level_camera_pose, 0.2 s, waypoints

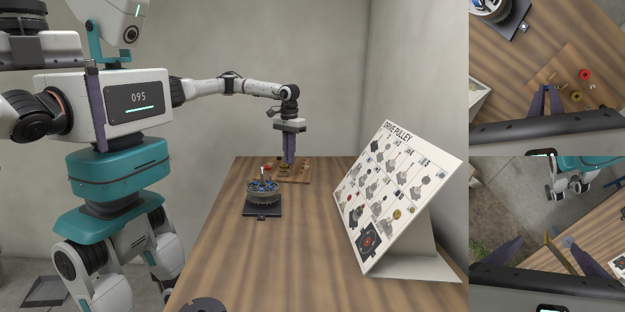R -276 112 419, 0 100 1, 82 -1 57, 128. L 198 369 1105, 1 100 0, -60 0 80, 12. Camera 1273, -1 30 95, 100 5 0
R431528355500600501582499557128 L549592526501600500440500580012

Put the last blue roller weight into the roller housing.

L542587515500600500445500584000
